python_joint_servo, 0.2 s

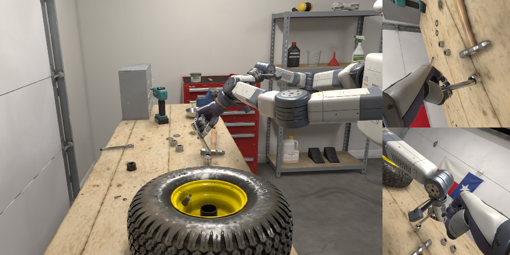R joints 57 64 -48 115 79 -34 3, 583 -177 241, 42 39 -82, 60 55 58, 0, tips 21 44 80, 17 48 125, 6 43 74, -10 40 67, -22 38 59. L joints 83 -6 -84 57 42 -72 0, 700 -83 118, 38 53 -75, -62 76 22, 2, tips 15 -35 124, 17 -58 125, 7 -45 62, -10 -43 55, -22 -42 51. Torso joints 731. Base. Camera 564 1111 511, 14 -95 -29, -99 -14 -2
right.servo_j([0.991, 1.113, -0.834, 2.001, 1.372, -0.597, 0.056])
right.gripper.move(0.000)
right.move_thumb(0.021, 0.044, 0.080)
right.move_index(0.017, 0.048, 0.125)
right.move_middle(0.006, 0.043, 0.074)
right.move_ring(-0.010, 0.040, 0.067)
right.move_little(-0.022, 0.038, 0.059)
left.servo_j([1.440, -0.101, -1.458, 0.993, 0.730, -1.248, -0.007])
left.gripper.move(0.002)
left.move_thumb(0.015, -0.035, 0.124)
left.move_index(0.017, -0.058, 0.125)
left.move_middle(0.007, -0.045, 0.062)
left.move_ring(-0.010, -0.043, 0.055)
left.move_little(-0.022, -0.042, 0.051)
torso.move(0.731)
base.move(0.000, 0.000, 0.000)

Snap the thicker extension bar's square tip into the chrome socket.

right.servo_j([0.991, 1.113, -0.834, 2.003, 1.372, -0.597, 0.057])
right.move_thumb(0.021, 0.045, 0.080)
right.move_index(0.017, 0.049, 0.125)
left.servo_j([1.443, -0.101, -1.456, 0.993, 0.732, -1.251, -0.009])
left.gripper.move(0.000)
left.move_thumb(0.016, -0.060, 0.113)
left.move_index(0.021, -0.030, 0.111)
left.move_ring(-0.010, -0.043, 0.056)
left.move_little(-0.021, -0.041, 0.051)
